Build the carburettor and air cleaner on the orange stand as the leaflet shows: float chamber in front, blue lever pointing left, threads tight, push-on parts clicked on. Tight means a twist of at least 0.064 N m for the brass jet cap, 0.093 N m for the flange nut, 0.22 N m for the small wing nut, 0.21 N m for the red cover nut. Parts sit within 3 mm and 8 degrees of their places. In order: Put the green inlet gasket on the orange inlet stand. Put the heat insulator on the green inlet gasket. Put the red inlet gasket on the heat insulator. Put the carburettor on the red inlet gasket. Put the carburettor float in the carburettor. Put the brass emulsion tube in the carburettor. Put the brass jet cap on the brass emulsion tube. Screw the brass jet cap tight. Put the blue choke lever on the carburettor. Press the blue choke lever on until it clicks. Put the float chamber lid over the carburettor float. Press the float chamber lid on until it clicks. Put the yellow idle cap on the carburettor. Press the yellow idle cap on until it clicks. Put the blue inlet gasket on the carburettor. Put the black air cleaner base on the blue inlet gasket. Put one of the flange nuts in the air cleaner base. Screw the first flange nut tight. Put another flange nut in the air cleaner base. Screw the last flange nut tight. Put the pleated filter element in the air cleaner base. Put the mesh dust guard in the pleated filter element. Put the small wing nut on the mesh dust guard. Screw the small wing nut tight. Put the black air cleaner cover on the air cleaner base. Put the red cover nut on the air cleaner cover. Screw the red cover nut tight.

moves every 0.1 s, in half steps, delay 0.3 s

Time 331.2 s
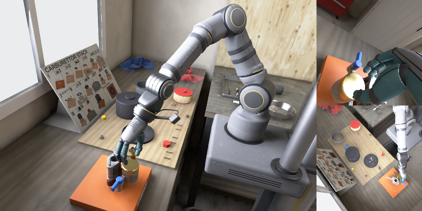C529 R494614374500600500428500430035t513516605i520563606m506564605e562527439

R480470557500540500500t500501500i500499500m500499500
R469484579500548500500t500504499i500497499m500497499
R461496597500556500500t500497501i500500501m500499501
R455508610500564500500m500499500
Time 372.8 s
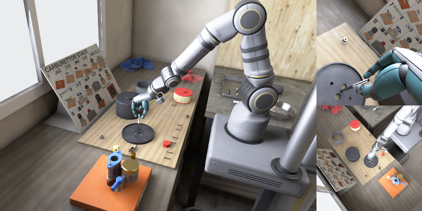C529 R497626447500600500405500531006t513526605i513553606m505537562e572520425

hold
Rt501505498i501494498m500500499
Rt501509496i502491496m500500497
Rt501511495i502488495
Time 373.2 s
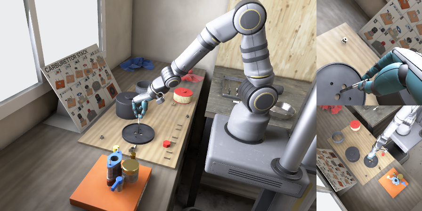C529 R497626447500600500405500531000t513532605i514547606m505537562e572520425

Rm500500497
Ri501490497m500500497
Rt501506498i500494498
Rt502505499i500496499m500500497
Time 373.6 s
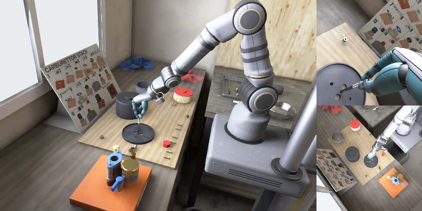C529 R497626447500600500405500531000t513533605i515545606m505537560e572520425

hold
hold
R500484500i501495498
R499466496
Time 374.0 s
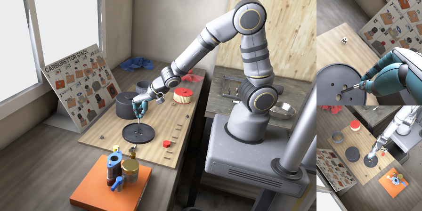C529 R497626447500600500405500531000t512533604i514545606m505537557e572520425

R497444486t500504499i501496499
R493428471t500505499
R488418447t500506498i501494498
R484416427t501508497i501492497m500501499
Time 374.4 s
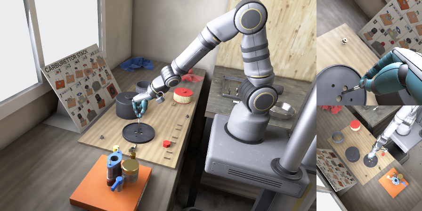C529 R497624447500600500405500531000t513535604i514543605m505537556e573520426

R481418408t501509497i501490496m500501498
R479424397t501510497i501490496
R477428391t501511496i502489495
R475432387t501508497i501492497m500500498
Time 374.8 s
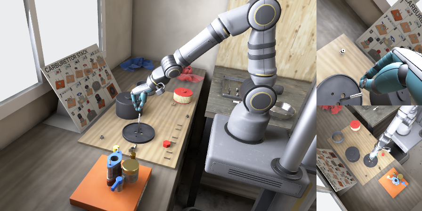C529 R495613441500600500405500531000t513536604i515544606m505537555e582517426

R475434387t501503499i501497499m500500499
R474434385500498500500i500497499m500500502
R475434387m500499503
R475434387m500499503
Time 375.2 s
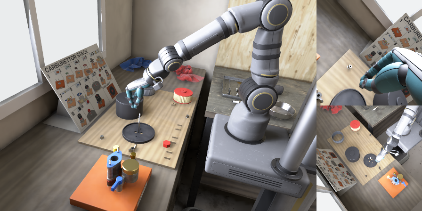C529 R492601425500600500405500531000t512536604i515543605m505538553e586516423

R477436387t501503498
R476440385m500500501
R476452383m500500501e451514485
R474470385i501497499
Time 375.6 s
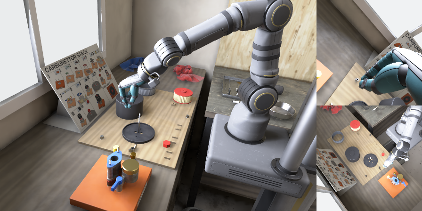C529 R488591407500600500405500530000t512535604i514544606m505537555e585516421

R477498402t500503499
R483524423
R489540451
R494544474
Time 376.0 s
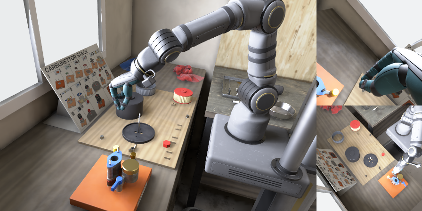C529 R484583388500600501405500530000t513535604i514544605m505537557e578518418

R496532491
hold
R501506502
hold
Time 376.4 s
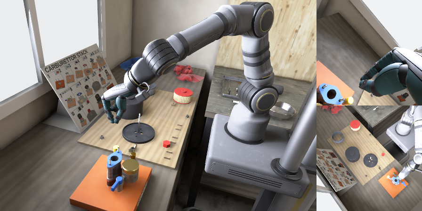C529 R482587378500600500405500530000t512535604i515544605m505537557e571521416

hold
hold
hold
hold
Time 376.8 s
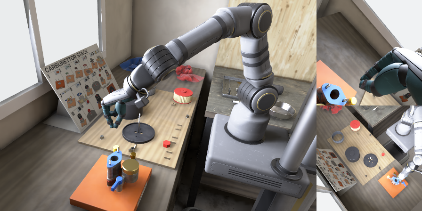C529 R482590378500600500405500530000t512535604i515544605m505537557e570521415

hold
R500498504
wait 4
R504506520500504500500t500502499i500498499m500500501
R509514539500508500500t500496500i499504500m500500503
R515526571500516500500t500491500i499510500m500500505
R520534595500522500500t500489500i498511500
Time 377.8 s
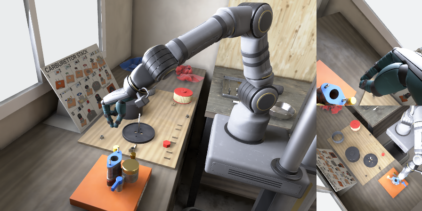C529 R482590378500600500405500530000t512535604i515544605m505537557e571521415

R523542620500528500500t500492500m500500503
R528548633500530500500
R530552643499532498500
R531554645499532498500t500500501
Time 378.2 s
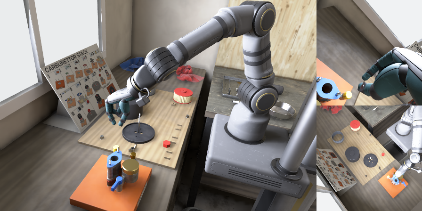C529 R484593386500600500407499536004t512528604i514551605m505537561e573520417

R532554647500534500500
R531554645500534500500
R531554645500534500500
R530554643500532500500
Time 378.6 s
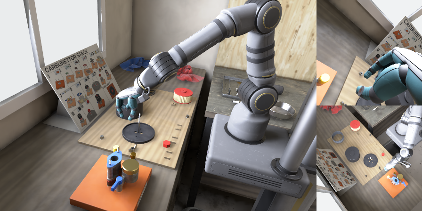C529 R488600407500600500414500551010t512524604i513555605m505537563e578518420

R529550635500530500500
R528544620500528500500
R523536596500522500500
R518528573500518500500t501501500
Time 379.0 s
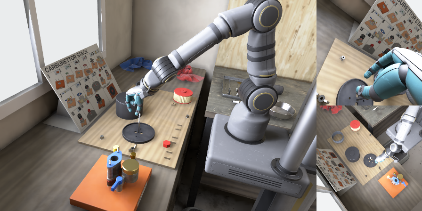C529 R493609429500600500425500566009t512524605i513555605m505537563e579518423

R509516546
hold
hold
hold
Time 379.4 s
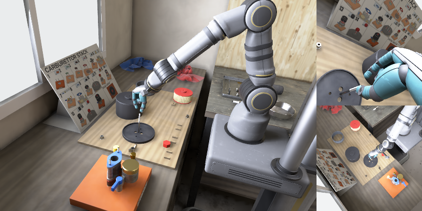C529 R497615445500600500434500575009t512524605i513555605m505537563e577518425

hold
R499516503
R500530504
R500538504
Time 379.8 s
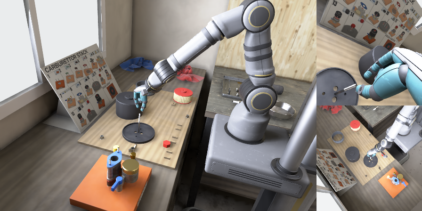C529 R497616448500600500436500577008t513525605i513555605m505537563e576519426

R500538504
R501532502
R501530502
R501524502
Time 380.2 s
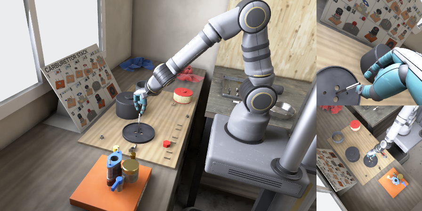C529 R497620449500600500436500577008t513525605i513555605m505537563e574520426

R500518500
hold
R500504500
hold
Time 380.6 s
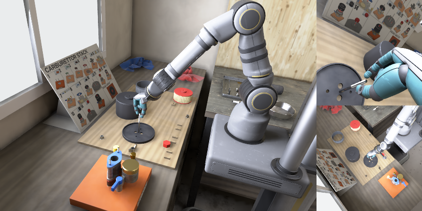C529 R497625449500600500436500577008t513525605i513555605m505537563e570521426

hold
Rt500503500i500499500
Rt500505500i500497500
hold
Rt500505500i500497500
Rt499505500i500496500
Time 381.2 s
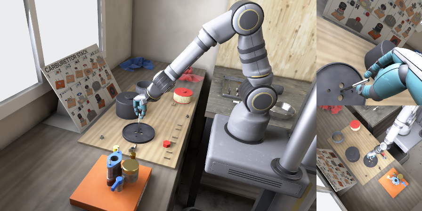C529 R497626449500600500436500577008t513526605i513555605m505537563e569521426

Rt499505500
Rt500505500i501496501
Rt500500499i500496500
Ri500496500
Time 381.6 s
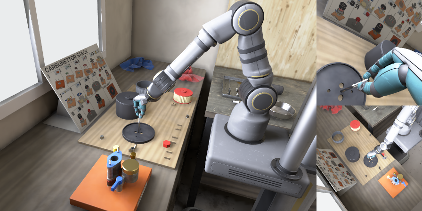C529 R497626449500600500436500577000t513531605i513551605m505537563e569521426

Rt501505498i501495498m500500499
Rt501511497i501492497m500500497
hold
Ri501492497m500500497
